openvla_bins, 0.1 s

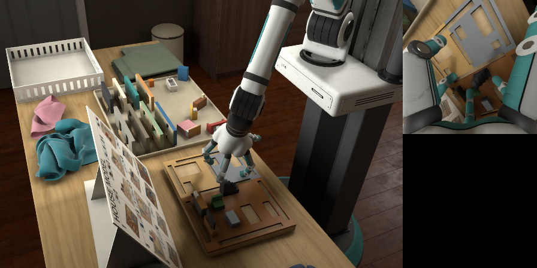R 66 78 1171, -17 60 78, 36 77 -52, 116, tips 0 -77 146, 120 -39 121, 36 49 147, -36 49 146, -35 -12 147. Base. Camera 867, 3 -80 -60

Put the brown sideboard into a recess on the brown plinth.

128 126 128 127 129 130 183 128 132 128 122 130 134 127 127 128 128 128 128 103 120 130 128 128 128
